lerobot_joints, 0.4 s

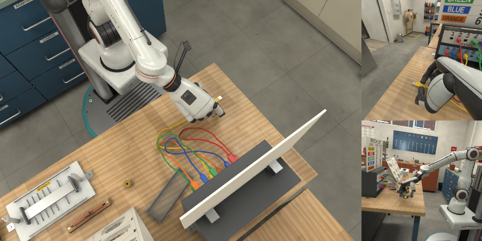R joints 11 -8 131 -112 -34 151, 563 58 31, 8 50 -86, 99 -16 0, 0, tips 25 50 154, 26 81 156, 9 62 93, -14 58 83, -30 58 75. Torso joints 372. Base. Camera 838 -335 955, -31 26 -91, 71 70 -4
{"j1.pos": 11.0, "j2.pos": -8.4, "j3.pos": 131.4, "j4.pos": -112.3, "j5.pos": -34.1, "j6.pos": 151.2, "grip.pos": 0, "thumb_x.pos": 24.6, "thumb_y.pos": 50.5, "thumb_z.pos": 153.7, "index_x.pos": 25.9, "index_y.pos": 81.2, "index_z.pos": 156.3, "middle_x.pos": 9.4, "middle_y.pos": 61.6, "middle_z.pos": 92.6, "ring_x.pos": -13.7, "ring_y.pos": 58.2, "ring_z.pos": 82.6, "little_x.pos": -30.5, "little_y.pos": 58.3, "little_z.pos": 74.8, "t1.pos": 371.5, "forward.pos": 0.0, "left.pos": 0.0, "turn_left.pos": 0.0}

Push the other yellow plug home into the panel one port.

{"j1.pos": 10.6, "j2.pos": -12.9, "j3.pos": 129.0, "j4.pos": -116.5, "j5.pos": -28.2, "j6.pos": 158.4, "grip.pos": 0, "thumb_x.pos": 26.5, "thumb_y.pos": 67.9, "thumb_z.pos": 145.2, "index_x.pos": 29.0, "index_y.pos": 63.6, "index_z.pos": 145.9, "middle_x.pos": 9.4, "middle_y.pos": 63.3, "middle_z.pos": 88.8, "ring_x.pos": -14.3, "ring_y.pos": 60.9, "ring_z.pos": 79.2, "little_x.pos": -30.4, "little_y.pos": 58.9, "little_z.pos": 72.8, "t1.pos": 371.5, "forward.pos": 0.0, "left.pos": 0.0, "turn_left.pos": 0.0}
